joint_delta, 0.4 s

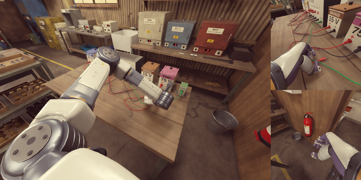R joints 113 66 -89 126 -116 95 -58, 525 -288 302, 42 28 -86, 55 -84 0, 22, tips 15 29 124, 21 65 126, 4 65 125, -12 66 122, -28 68 109. L joints 97 35 -124 108 -128 93 2, 570 254 33, 51 0 -86, 1 -100 0, 11, tips 17 -28 107, 17 -66 108, 7 -43 74, -10 -41 66, -22 -39 60. Torso joints 668. Base. Head 39 41. Camera 116 53 548, 59 47 -66, 62 -78 0

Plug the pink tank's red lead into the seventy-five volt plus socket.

R500500500500500500500499t500500500i500500500m500500500r500500500l500500500 L500495503478504492483501t500500500i500500500m500500500r500500500l500500500
